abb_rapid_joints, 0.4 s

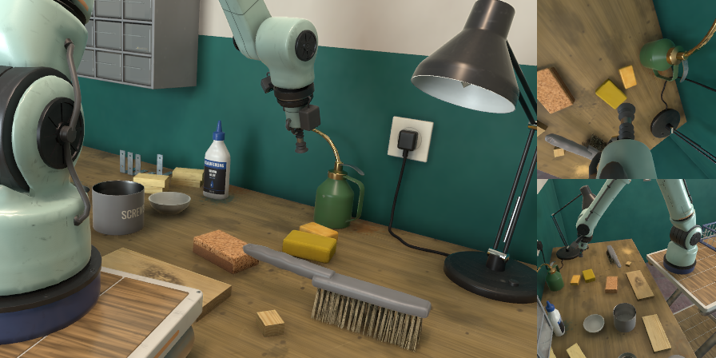R joints -5 26 -21 117 16 20 -88, 748 -249 187, 31 -14 -94, 82 -46 33, 40. Camera -117 -438 385, 92 26 -28, 30 -95 8
MoveAbsJ [-4.8,26.2,-21.2,116.8,16.2,19.9,-88.3], vmax, fine, tool0;
g_MoveTo 40.0;

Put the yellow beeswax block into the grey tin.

MoveAbsJ [4.7,42.3,-14.6,100.3,16.6,33.2,-86.3], vmax, fine, tool0;
